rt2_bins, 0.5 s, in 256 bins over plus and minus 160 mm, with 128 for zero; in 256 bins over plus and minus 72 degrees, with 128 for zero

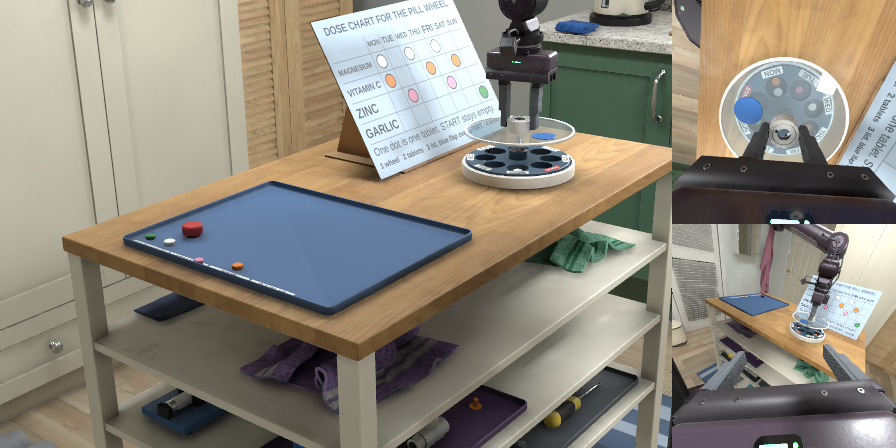R 356 -198 184, 9 97 -23, 96 -2 28, 110. L 533 208 98, 0 0 -100, 43 90 0, 41. Base. Camera -1182 375 564, 93 9 -36, 8 -100 -4

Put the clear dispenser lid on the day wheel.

0 128 128 128 128 128 128 0 130 127 112 128 128 131 178 128 128 128
